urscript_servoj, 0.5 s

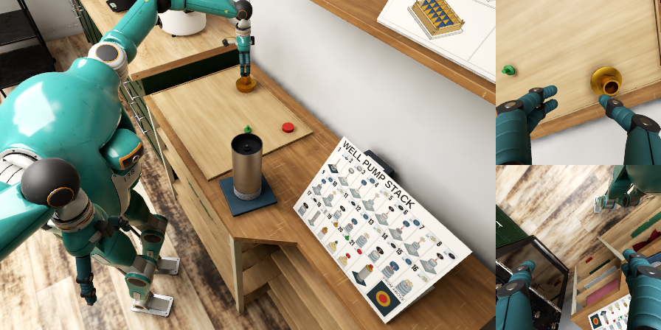R joints -14 105 60 126 -57 108 138, 254 -360 1135, 0 -1 -100, 0 100 -1, 126, tips 0 -75 146, 12 74 147, -12 74 147. L joints 84 101 -85 80 -72 78 97, 416 587 969, 1 0 -100, -19 98 -1, 61, tips 0 40 146, 12 -39 146, -12 -39 146. Torso joints 470. Base. Camera 558 -613 1730, -7 66 -75, 99 10 -1
servoj([-0.2438, 1.8251, 1.0543, 2.1975, -0.9918, 1.8793, 2.4113]) # right
rq_move(0) # right
set_thumb([0.000, -0.075, 0.146]) # right
set_index([0.012, 0.074, 0.147]) # right
set_middle([-0.012, 0.074, 0.147]) # right
servoj([1.4682, 1.7579, -1.4841, 1.3981, -1.2624, 1.3622, 1.6971]) # left
rq_move(131) # left
set_thumb([0.000, 0.040, 0.146]) # left
set_index([0.012, -0.039, 0.146]) # left
set_middle([-0.012, -0.039, 0.146]) # left
set_torso([0.470])
set_base([0.000, 0.000, 0.0000])

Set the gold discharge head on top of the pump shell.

servoj([1.3669, 1.6963, -1.5130, 1.1111, -1.1824, 1.3167, 2.2046]) # left
rq_move(130) # left
set_base([0.000, 0.000, 0.0001])
